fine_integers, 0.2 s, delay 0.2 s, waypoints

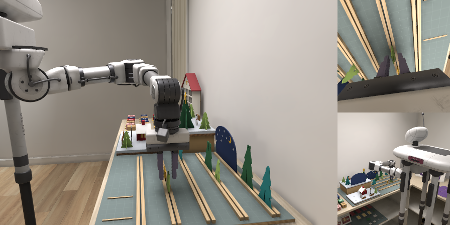R 646 -185 60, 0 0 -100, -100 1 0, 24. Base. Camera 571 -772 334, 13 98 -17, 99 -14 -1
64619,-18501,5997,-22092,22308,9,2363,0,0,0

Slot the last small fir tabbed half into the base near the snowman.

64619,-18500,5197,-22136,22269,-110,2363,-61,11,2
